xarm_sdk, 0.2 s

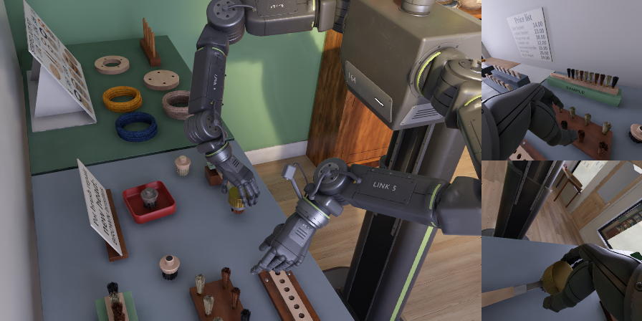R 412 -27 919, 1 0 -100, -71 70 -1, 65, tips 13 1 104, 17 78 105, 3 79 105, -11 75 102, -23 75 92. L 483 266 1030, 43 -33 -84, -60 -80 1, 29, tips 13 -11 104, 13 -68 105, 5 -36 62, -9 -34 55, -18 -33 50. Base. Camera 758 801 1707, -31 -74 -60, -94 34 6
right.set_servo_cartesian([412.0, -26.5, 919.5, -179.5, 0.3, -134.6])
right.set_gripper_position(683)
right.move_thumb(12.7, 1.1, 104.2)
right.move_index(17.2, 78.5, 105.3)
right.move_middle(3.3, 78.6, 105.3)
right.move_ring(-11.0, 74.6, 102.0)
right.move_little(-22.6, 74.7, 91.8)
left.set_servo_cartesian([483.1, 266.5, 1029.6, 179.6, -33.2, -36.8])
left.set_gripper_position(304)
left.move_thumb(12.8, -10.6, 104.0)
left.move_index(12.8, -67.5, 105.4)
left.move_middle(5.1, -36.5, 61.9)
left.move_ring(-8.7, -34.1, 55.3)
left.move_little(-18.2, -33.0, 49.7)
base.move(0.0, 0.0, 0.0)

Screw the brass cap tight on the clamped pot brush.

right.set_servo_cartesian([411.6, -25.3, 919.6, -179.6, 0.2, -100.5])
right.set_gripper_position(622)
right.move_thumb(12.8, 3.0, 104.7)
right.move_index(17.2, 75.3, 105.3)
right.move_middle(3.3, 75.3, 105.4)
right.move_ring(-11.0, 75.0, 101.9)
right.move_little(-23.0, 76.4, 90.9)
left.set_servo_cartesian([482.9, 266.8, 1029.5, 179.6, -33.3, -36.9])
left.set_gripper_position(303)
left.move_thumb(12.9, -10.7, 104.0)
left.move_index(12.8, -67.1, 105.4)
left.move_middle(4.9, -37.3, 61.3)
left.move_ring(-8.8, -34.2, 55.3)
left.move_little(-17.8, -32.9, 48.9)
base.move(-0.1, 0.0, 0.0)
